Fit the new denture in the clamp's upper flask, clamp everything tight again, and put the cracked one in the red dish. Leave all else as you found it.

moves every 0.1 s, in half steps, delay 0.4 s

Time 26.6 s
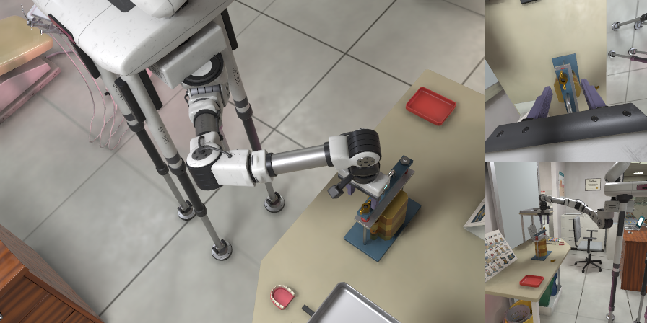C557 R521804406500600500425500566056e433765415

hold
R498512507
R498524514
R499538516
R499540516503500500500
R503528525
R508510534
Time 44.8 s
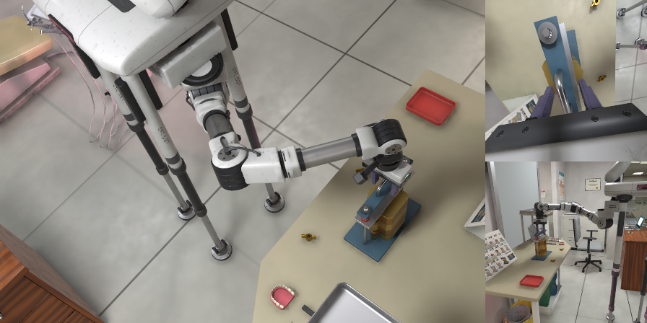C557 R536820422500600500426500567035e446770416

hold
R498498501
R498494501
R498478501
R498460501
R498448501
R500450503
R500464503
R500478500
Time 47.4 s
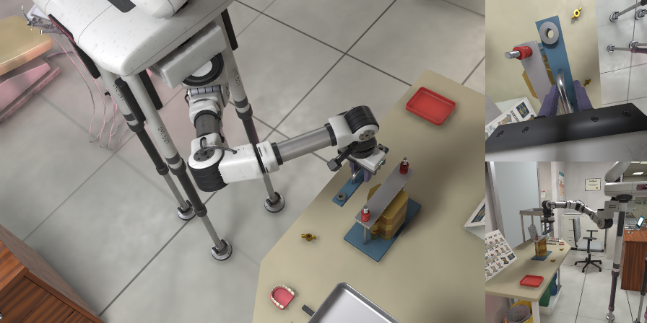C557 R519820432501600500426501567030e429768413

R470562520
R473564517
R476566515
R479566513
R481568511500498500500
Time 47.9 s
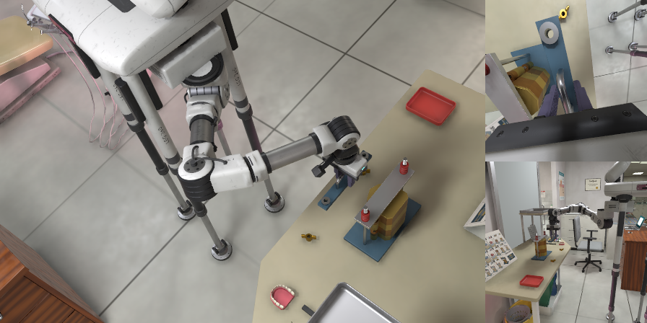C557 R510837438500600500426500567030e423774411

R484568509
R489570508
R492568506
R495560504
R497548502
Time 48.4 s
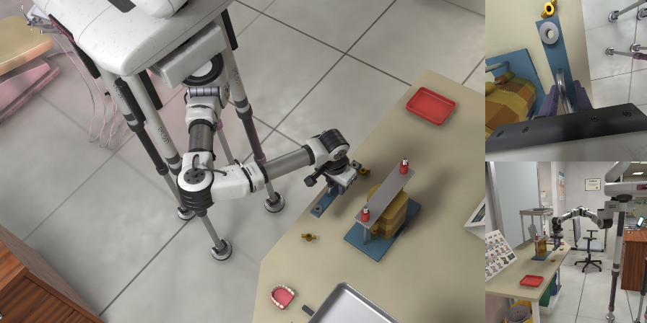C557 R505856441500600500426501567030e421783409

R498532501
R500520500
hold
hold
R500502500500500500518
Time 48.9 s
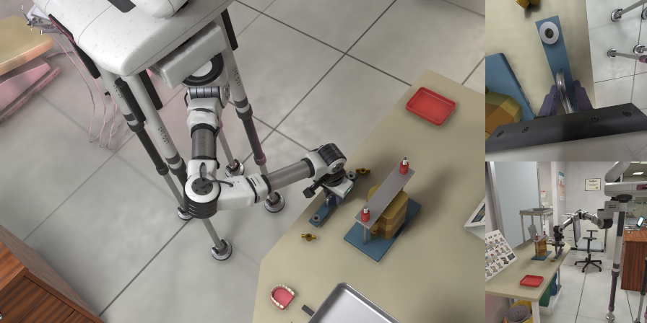C557 R503873442500600500426500567030e422790409

hold
hold
hold
hold
hold
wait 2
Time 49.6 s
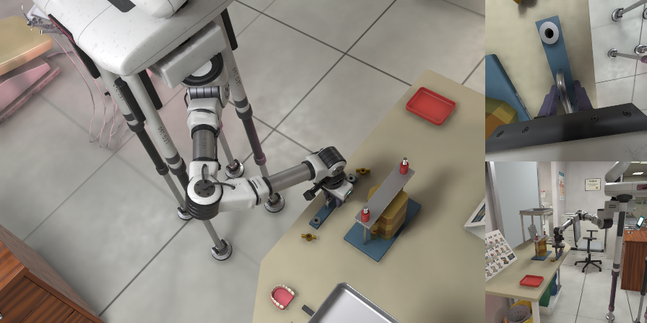C557 R503874442500600500426500567042e423791408

R500494500
R500468503
R501438504500500500518
R509412508
R519396509
R531390505
R538390497
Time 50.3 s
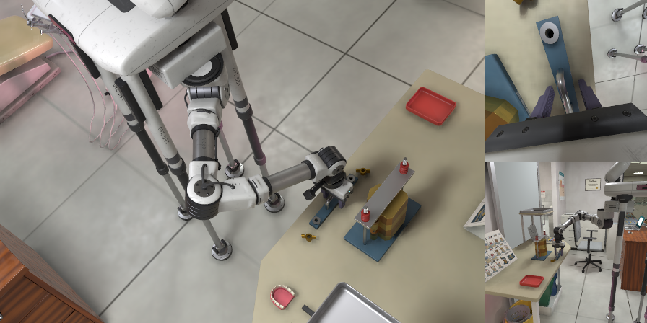C557 R503870442500600500426500567048e422787409

R546394489
R554398483
R561404475
R563408471
R567412466
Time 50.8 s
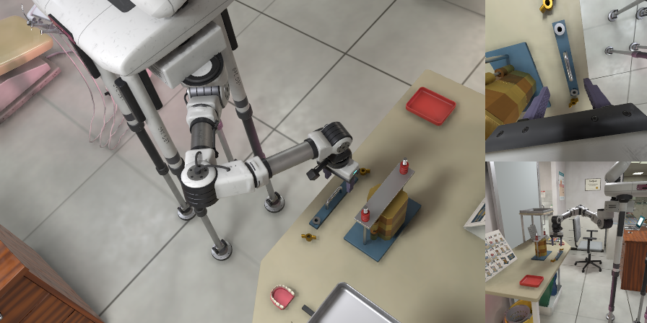C557 R510843443500600500426501567066e426774411

R569414462
R569420459
R568426460
R555444467
R538464477
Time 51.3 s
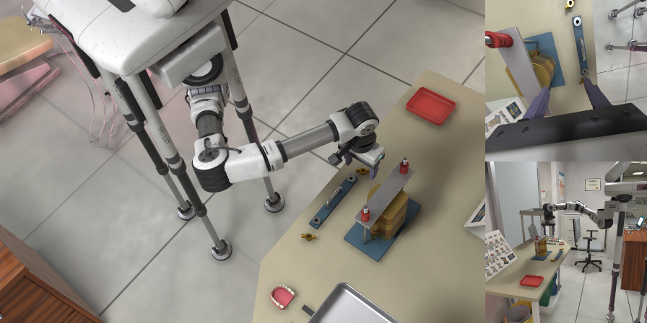C557 R526818436500600500425500567066e440765416

R521482485
R511490492
hold
hold
hold
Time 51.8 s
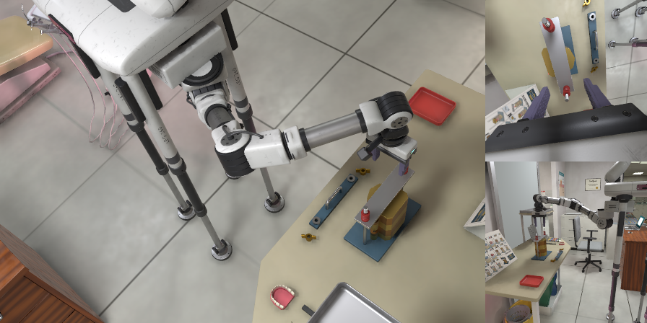C557 R540803428500600501425500567066e451762421

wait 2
R499504498
R498512497
R491538492500502500500
R487566485
R482592479
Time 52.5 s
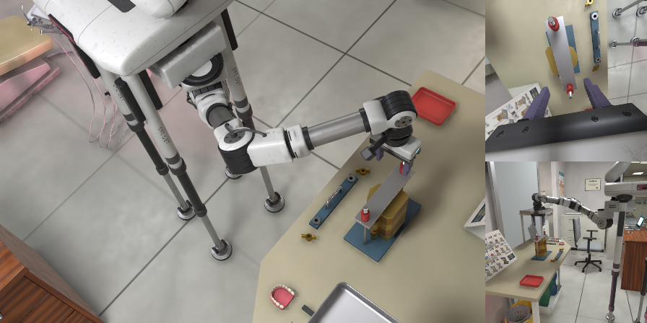C557 R541802428500600500425500567066e452761421

R480600480
R484590485
R491568492
R498544497
R499524498
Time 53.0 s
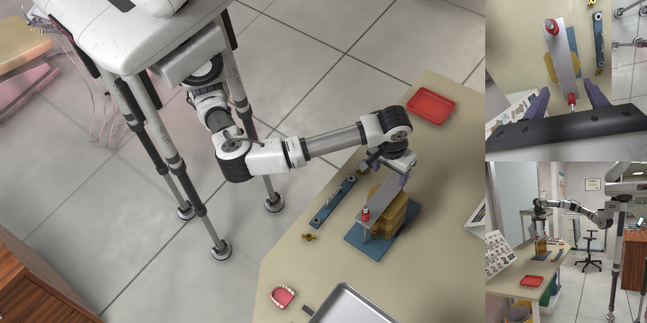C557 R538818424500600500426500567066e447769416

R498512501
R500504500
hold
R500498500500500500470
hold
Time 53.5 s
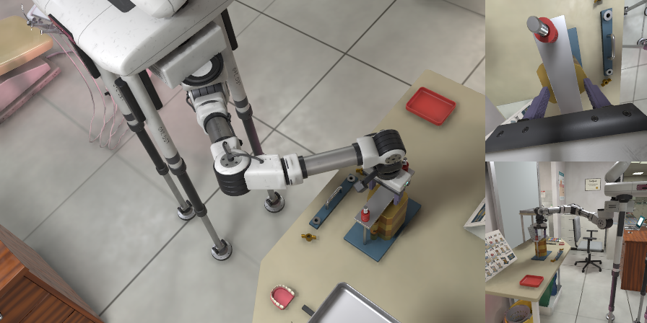C557 R536831422500600500426500567066e446775414

R500500500
hold
hold
hold
hold
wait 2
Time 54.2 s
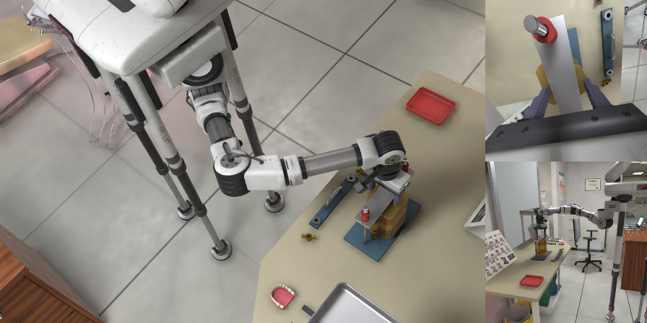C557 R536831422500600500426500567066e446775414

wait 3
R498490501
R498478501
R498456501
R498440501
R498430501
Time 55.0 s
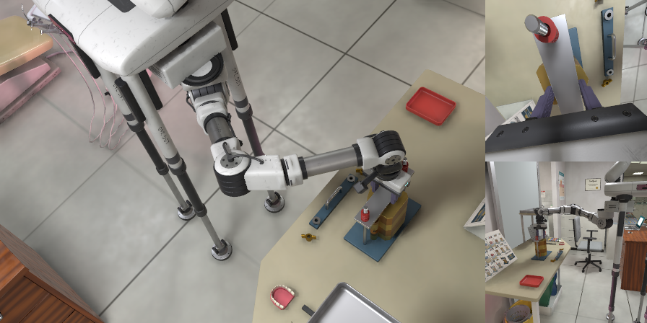C557 R536831422500600500426500567047e446775414

R501428502
R501438502
R500450500
R499470498
R500482500
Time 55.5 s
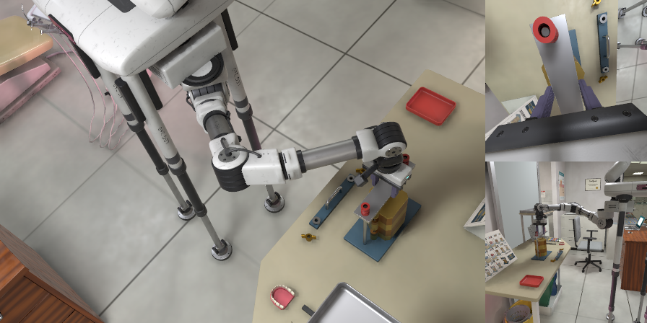C557 R536819422500600500426500567047e446768416

hold
hold
hold
hold
hold
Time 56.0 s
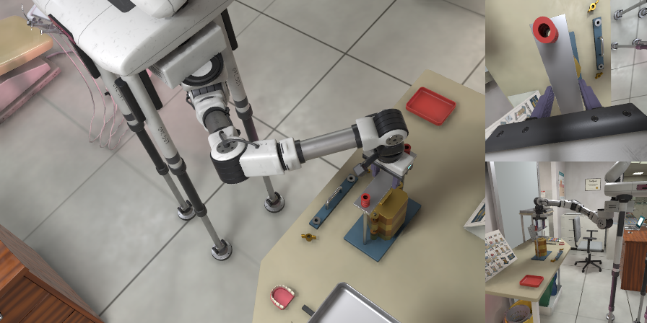C557 R536810422500600500426500567047e446765418

R498496501
R501494504
R504486519
R509478536
R513476552
R517480564
R520492572
R519504573
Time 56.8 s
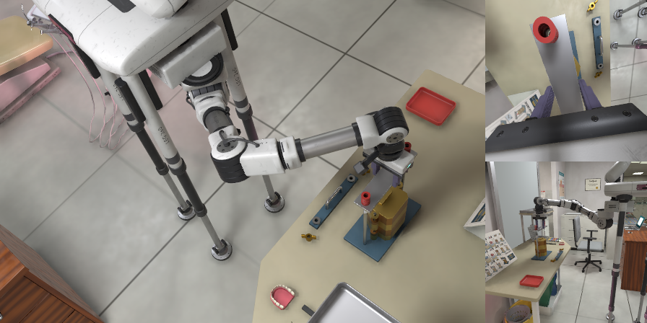C557 R537808425500600500426500567047e448764419

R518516571
R518524569
R517532564
R516538563
R515544558
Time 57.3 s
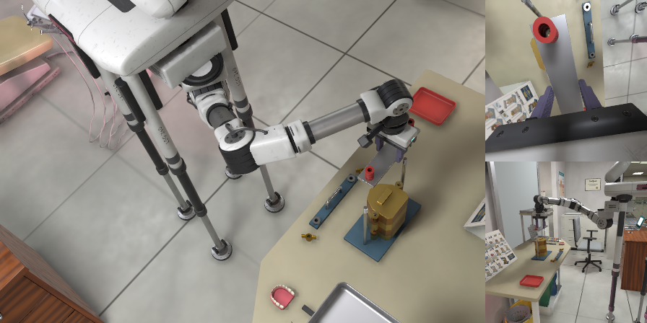C557 R541807442500600500426500567047e454762422

R514548557
R513550552
R512552551
R510556547
R511558546
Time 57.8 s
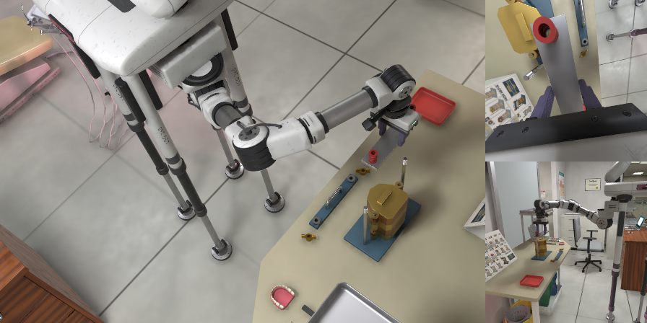C557 R545817458500600500426500567047e462765425

R509558543
R511560542
R510562540
R508562538
R509562536500498500500
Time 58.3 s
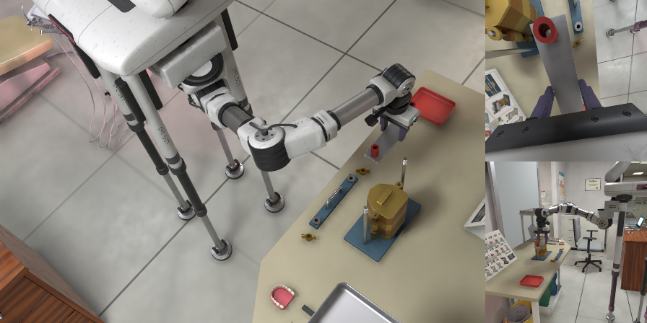C557 R549832471500600500426500567047e470771427

R508564534
R508566531
R507566530
R506566528
R505566526
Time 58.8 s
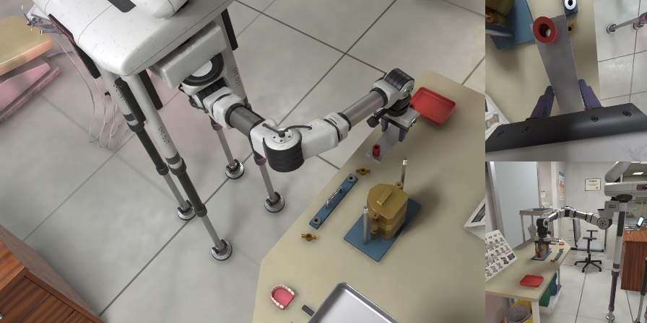C557 R551849481500600500426500567047e478779430

R504560519
R503550510
R501534504
R500520503
R498508501
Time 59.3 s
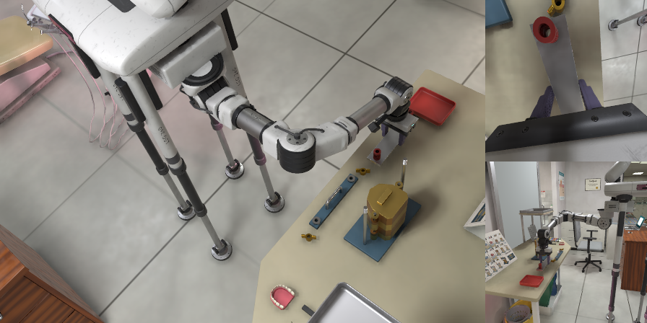C557 R553867488500600500426500567047e484789434

hold
hold
R500506500498500501518
hold
hold
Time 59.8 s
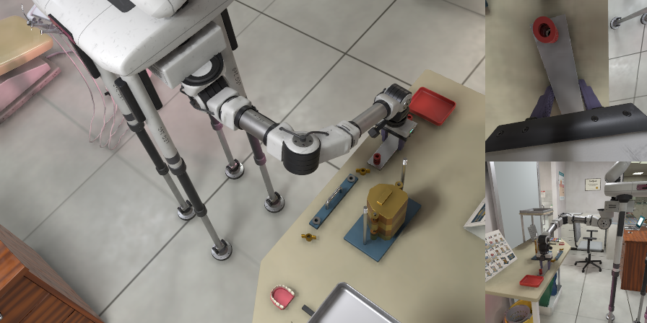C557 R553874489500600500426500567047e485791435

hold
hold
hold
R499496498
R499486498
R493468498
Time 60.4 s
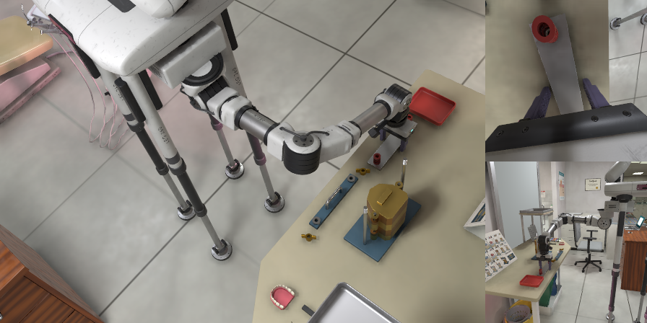C557 R553874490500600500426500567065e485791435

R478452494
R460436482500500500540
R442428468500500500540
R432422455500502500540
R433424445501502502540
R438424436501500502540
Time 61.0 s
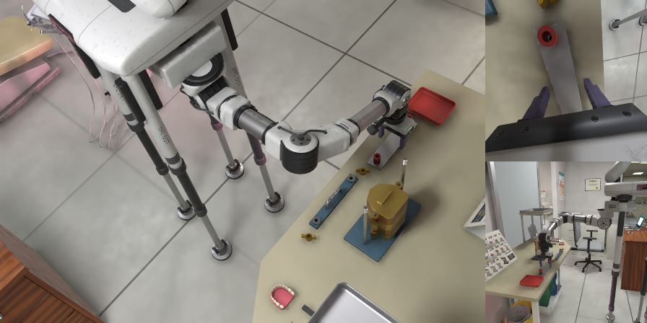C557 R550867488500600499426500567065e481785432

R447426427501500502532
R457428418
R467432410
R477438405
R490442401
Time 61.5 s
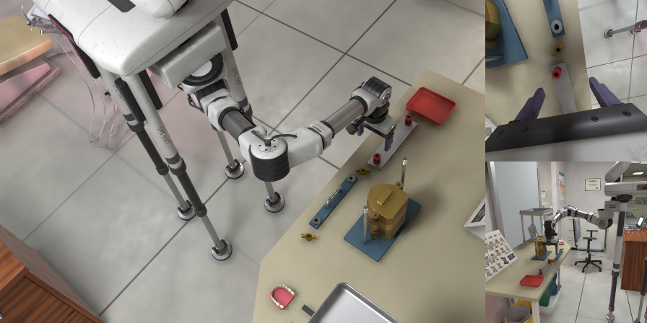C557 R534847475500600499426501567100e460773420

R502448397
R512454395
R522464395
R532474395
R534488411
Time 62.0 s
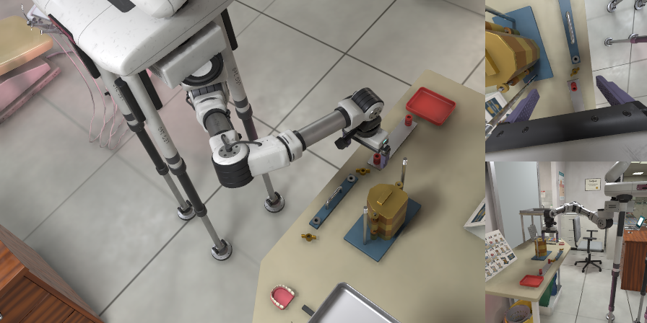C557 R527830451500600500426500567110e443767416

R528504437
R518512464
R510512483
hold
hold
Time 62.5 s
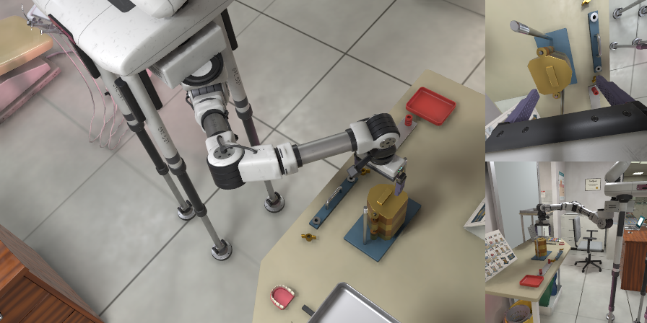C557 R534823425499600500426499567110e445769416

R501502502
hold
hold
hold
R502522499500498500500
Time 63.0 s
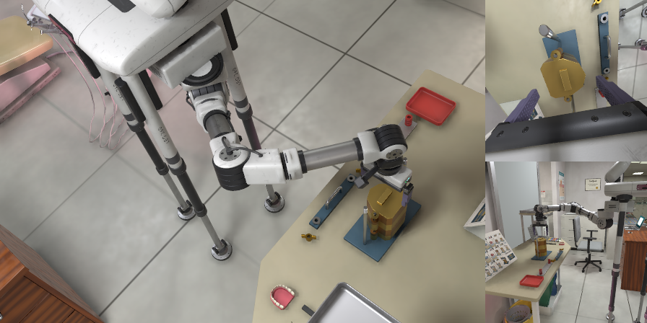C557 R536825422500600500426500567110e446770416

R503546500
R503562500
R501558502
R500544500
R500526500
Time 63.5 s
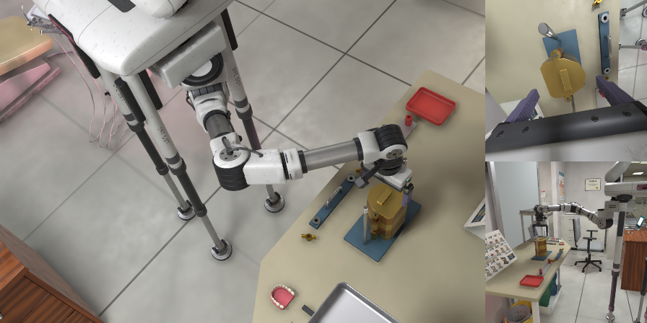C557 R536828422500600500426500567110e446772415

R500512500
hold
hold
R500500500500500500474
hold
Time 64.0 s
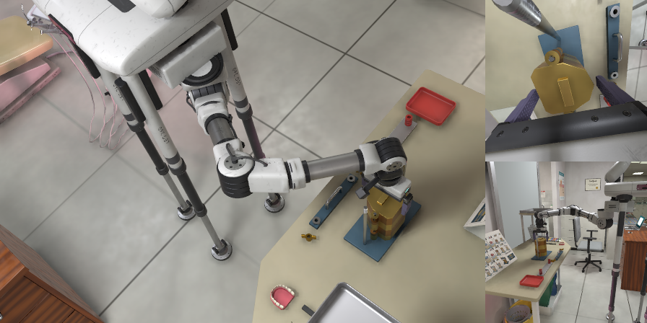C557 R537839422500600500426500567110e447777414

hold
hold
hold
hold
hold
hold
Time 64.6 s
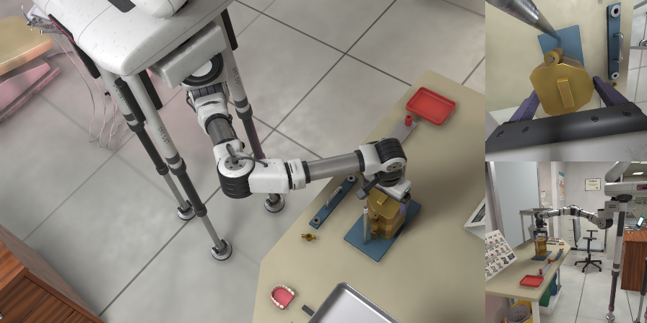C557 R537840422500600500426500567096e447777414

R500492500
R500480500
R500454500
R500432500499500498500
R500424500
R500438500
R500460500
R500478500
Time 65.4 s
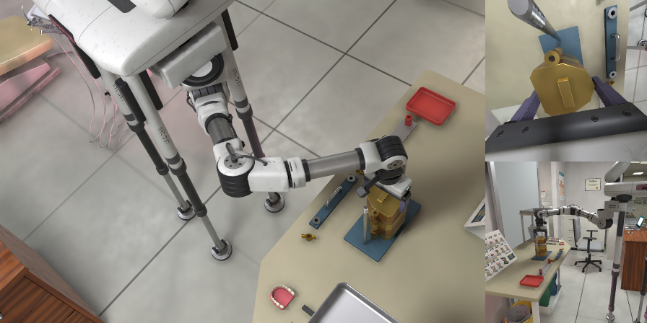C557 R537833422500600500426500567096e447774415

hold
hold
hold
hold
hold
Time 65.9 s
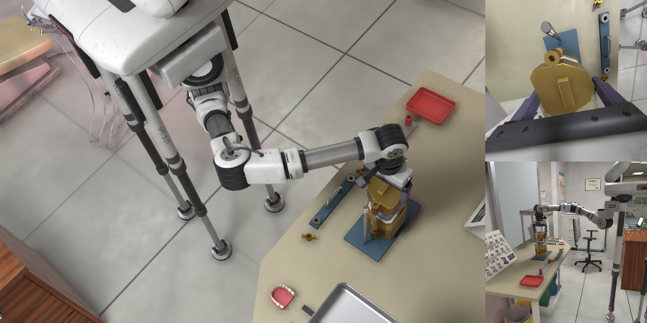C557 R537824422500600500425500567096e447770416

hold
hold
R498492501
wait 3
R497472500
R496446498
R495414494
R491394487
R480390473
R466402458
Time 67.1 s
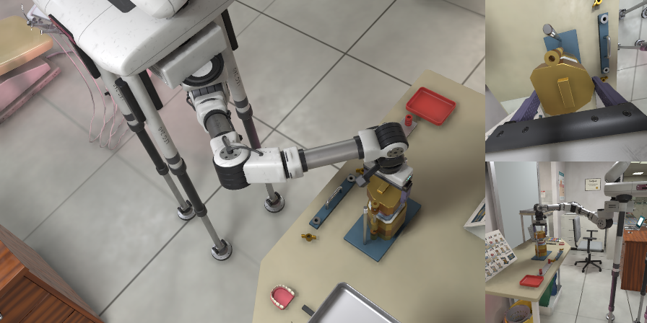C557 R536820422500600500426500567096e446768417

R453432440
R443464425
R437502417
R436528416
R438548419
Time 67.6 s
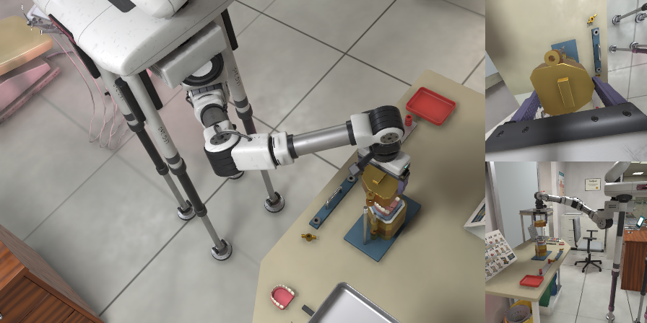C557 R530797413500600500425500566096e442759419

R440558425
R445568431
R450574435
R453580440
R455584446
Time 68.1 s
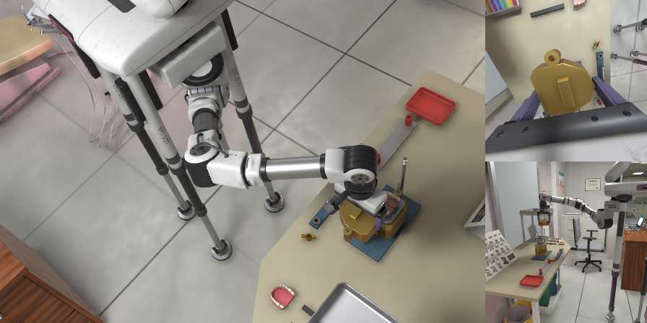C557 R514806391500600500425500567096e428765414

R462592456
R471598464
R482604479
R491606492
R500606503
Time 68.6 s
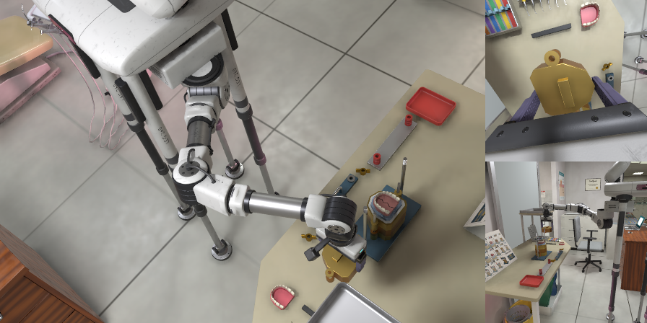C557 R503829376500600500426500567096e419777410

R503602508
R504584509
R502562506
R500536503
R500518500
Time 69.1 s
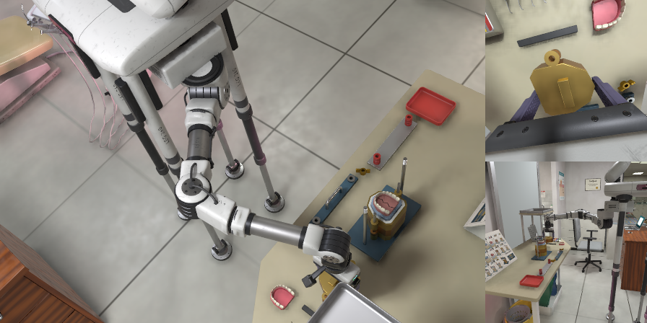C557 R501858373500600500426500567096e418791409

R500502500
hold
hold
R500506500500500500514
hold
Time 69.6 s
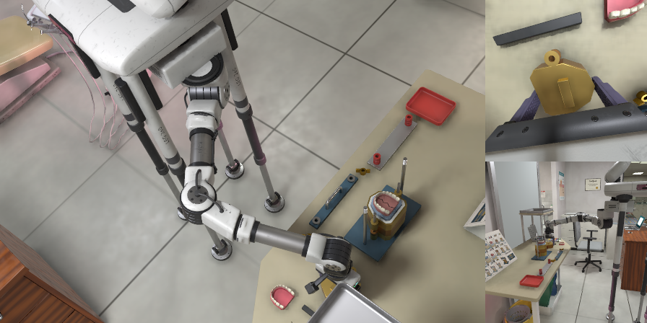C557 R501869374500600500426500567096e418797408

hold
hold
hold
hold
R500496503
R500492500
